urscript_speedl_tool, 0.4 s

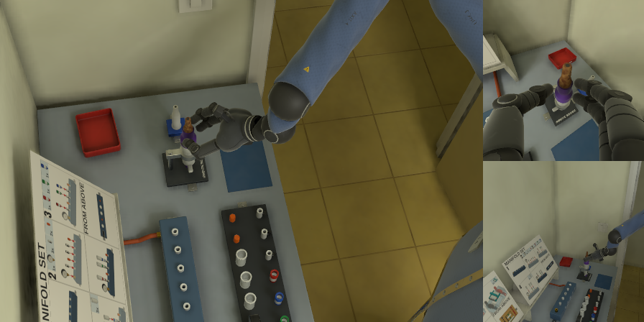R -32 1565 945, -71 64 30, 38 -1 92, 37, tips 0 -30 176, 15 29 178, -15 29 178. Base. Camera 2558, 5 87 49, 100 -5 0

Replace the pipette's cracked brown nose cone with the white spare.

speedl(in_tool([-0.001, -0.001, 0.031, 0.00, 0.00, 0.00]), a=5)
rq_move(219)
set_thumb([0.000, 0.016, 0.000])
set_index([0.000, -0.014, 0.000])
set_middle([0.000, -0.015, 0.000])
set_base([0.000, 0.000, 0.000])
